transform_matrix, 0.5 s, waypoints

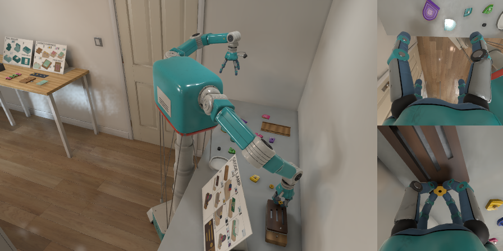R 236 -610 64, 1 0 -100, 41 91 0, 19, tips 0 -16 123, 16 0 123, 0 16 123, -16 0 123. L 423 176 438, 0 0 -100, 0 -100 0, 126, tips 0 73 123, 73 0 123, 0 -73 123, -73 0 123. Base. Camera -541 -1082 1058, 38 73 -57, 89 -45 2
right matrix: -0.910 0.414 0.005 0.236 0.414 0.910 0.002 -0.610 -0.004 0.004 -1.000 0.064; gripper: 0.019; thumb: 0.000 -0.016 0.123; index: 0.016 0.000 0.123; middle: 0.000 0.016 0.123; ring: -0.016 0.000 0.123
left matrix: 1.000 -0.003 -0.002 0.423 -0.003 -1.000 -0.002 0.176 -0.002 0.002 -1.000 0.438; gripper: 0.126; thumb: 0.000 0.073 0.123; index: 0.073 0.000 0.123; middle: 0.000 -0.073 0.123; ring: -0.073 0.000 0.123
base: 0.000 0.000 0.000

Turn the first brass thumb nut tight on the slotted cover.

right matrix: -0.904 0.428 0.004 0.235 0.428 0.904 0.002 -0.610 -0.003 0.004 -1.000 0.064; gripper: 0.031; thumb: 0.000 -0.022 0.123; index: 0.023 0.000 0.123; middle: 0.000 0.023 0.124; ring: -0.023 0.000 0.123
